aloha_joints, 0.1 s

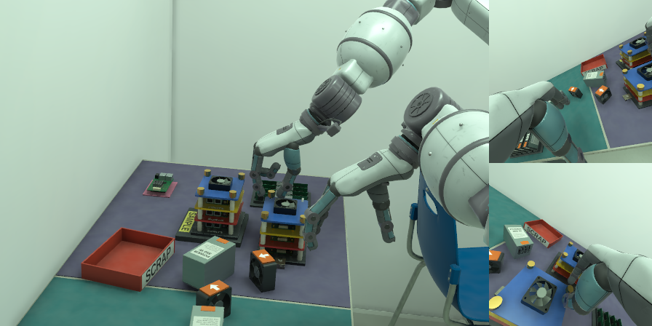R joints -5 127 16 119 55 -42 92, 716 -387 119, 5 -1 -100, 96 -26 5, 12, tips 21 35 153, 23 80 155, 9 55 93. L joints 119 29 -83 123 54 -98 90, 640 -50 179, 0 0 -100, -100 0 0, 119, tips 22 14 152, 30 -130 154, 6 -130 154. Torso joints 367. Camera 1000 915 695, -15 -92 -36, -99 15 5
[2.084, 0.505, -1.444, 2.148, 0.945, -1.702, 1.562, 1.00, 0.022, 0.014, 0.152, 0.030, -0.130, 0.154, 0.006, -0.130, 0.154, -0.079, 2.224, 0.272, 2.074, 0.959, -0.730, 1.611, 0.10, 0.021, 0.035, 0.153, 0.023, 0.080, 0.155, 0.009, 0.055, 0.093, 0.367]

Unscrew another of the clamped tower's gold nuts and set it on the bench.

[2.083, 0.504, -1.444, 2.147, 0.945, -1.702, 1.562, 1.00, 0.022, 0.014, 0.152, 0.030, -0.130, 0.154, 0.006, -0.130, 0.154, -0.083, 2.224, 0.273, 2.074, 0.954, -0.731, 1.614, 0.10, 0.021, 0.036, 0.153, 0.023, 0.079, 0.155, 0.009, 0.055, 0.093, 0.367]
